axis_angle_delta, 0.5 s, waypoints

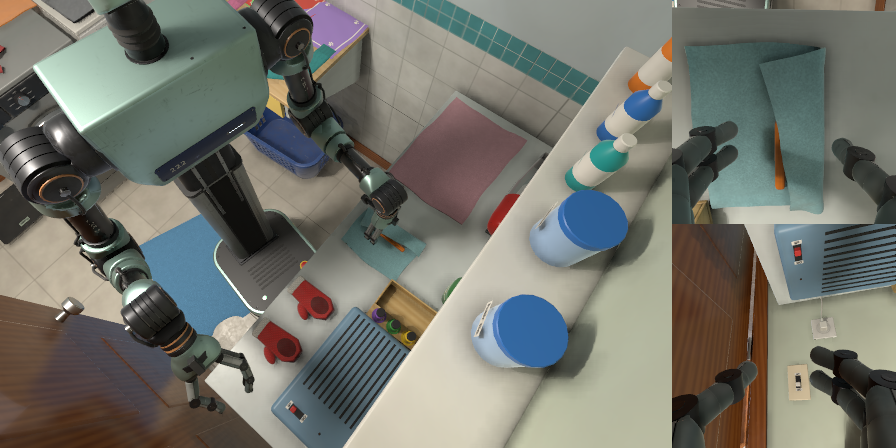R 511 -260 1211, 77 0 -64, 0 100 0, 45, tips 0 -32 145, 12 31 146, -12 30 146. L 384 301 927, -1 7 -100, -13 99 7, 82, tips 0 51 146, 12 -48 147, -12 -49 147. Base. Camera 617 -85 2033, -28 24 -93, 65 76 0

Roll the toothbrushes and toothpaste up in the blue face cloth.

right position: 0.0 0.0 0.0; gripper: 4.5; thumb: 0.0 0.0 0.0; index: 0.0 0.0 0.0; middle: 0.0 0.1 0.0
left position: -2.8 -3.8 -0.4; rotation: -1.00 -0.09 0.02 2.4; gripper: 6.2; thumb: 0.0 -1.2 0.0; index: 0.0 1.1 0.0; middle: 0.0 1.1 0.0
base: 0.0 0.0 0.0
